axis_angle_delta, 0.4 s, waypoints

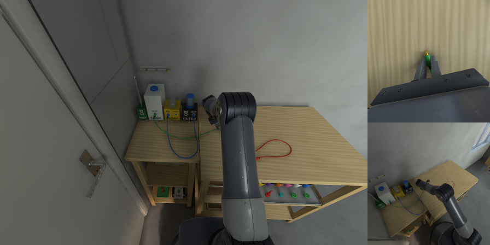R 655 -47 15, 9 -43 -90, -98 -22 1, 14. Base. Camera 24 157 658, 72 3 -69, 4 -100 0

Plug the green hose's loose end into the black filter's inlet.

position: -0.7 1.3 5.3; rotation: 0.00 0.00 1.00 12.9; gripper: 0.0
base: 0.0 0.0 0.0
